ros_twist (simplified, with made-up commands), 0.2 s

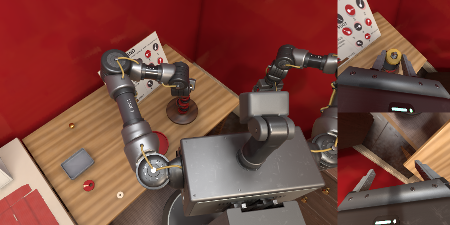R 505 -329 187, 0 0 -100, 0 100 0, 110. L 570 83 301, 71 -22 -67, -29 -96 0, 42. Base. Camera -145 237 1210, 51 -5 -86, -11 -99 -1

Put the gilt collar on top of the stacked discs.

right_twist: {linear: {x: 0.000, y: 0.000, z: 0.000}, angular: {x: 0.00, y: 0.00, z: 0.00}}
right_gripper: {position: 0.110}
left_twist: {linear: {x: 0.000, y: 0.000, z: -0.014}, angular: {x: 0.00, y: 0.00, z: 0.00}}
left_gripper: {position: 0.032}
cmd_vel: {linear: {x: 0.000, y: 0.000}, angular: {z: 0.00}}
